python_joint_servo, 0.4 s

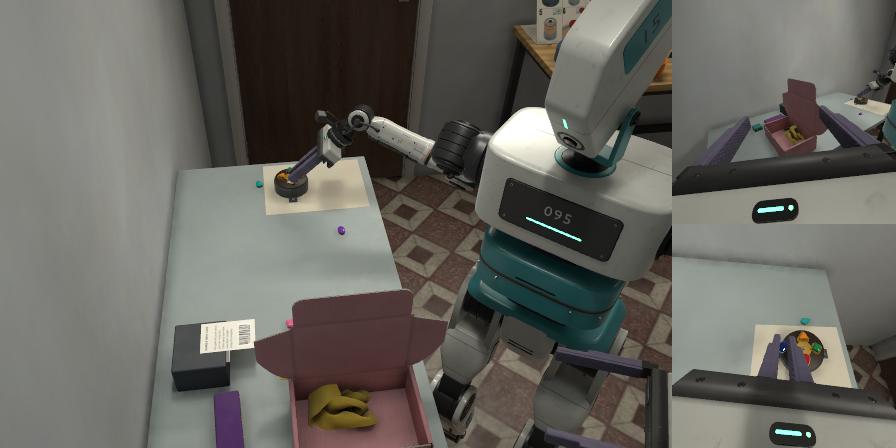R joints -45 8 93 105 -115 66 -24, 3 -732 83, 43 -56 -71, -80 -60 0, 15. L joints 11 31 12 123 -74 77 -37, 409 129 318, 26 -96 -12, -96 -27 6, 128. Torso joints 378. Base. Camera 989 148 1085, -60 -44 -67, -60 80 0
right.servo_j([-0.789, 0.133, 1.617, 1.831, -2.006, 1.149, -0.411])
right.gripper.move(0.015)
left.servo_j([0.196, 0.537, 0.216, 2.153, -1.295, 1.351, -0.639])
left.gripper.move(0.128)
torso.move(0.378)
base.move(0.000, 0.000, 0.000)

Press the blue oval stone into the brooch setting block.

right.servo_j([-0.773, 0.170, 1.620, 1.740, -2.009, 1.128, -0.464])
right.gripper.move(0.000)
